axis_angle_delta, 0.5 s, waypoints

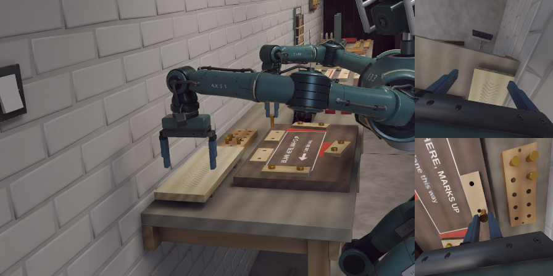R 454 -196 111, 1 0 -100, 100 -1 1, 19. L 545 407 127, 0 -1 -100, 100 0 0, 110. Base. Camera 114 1540 523, 31 -91 -27, -95 -30 -6

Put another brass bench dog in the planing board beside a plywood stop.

right position: -1.3 -0.7 -0.8; rotation: 0.03 1.00 0.01 0.4; gripper: 1.0
left position: 0.0 0.0 -0.1
base: 0.0 0.0 0.0
